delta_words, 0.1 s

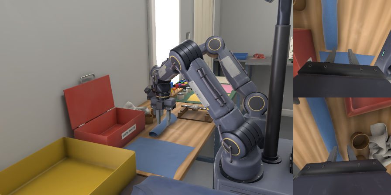R 46 494 1387, 0 100 -1, -83 1 56, 31. L 64 483 1221, 0 100 0, 89 0 -46, 38. Camera 560, -1 28 96, 100 4 0

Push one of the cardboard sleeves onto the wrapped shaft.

R left 1 up 5 away 13 cw 8 open 2 L right 0 tipaway 0
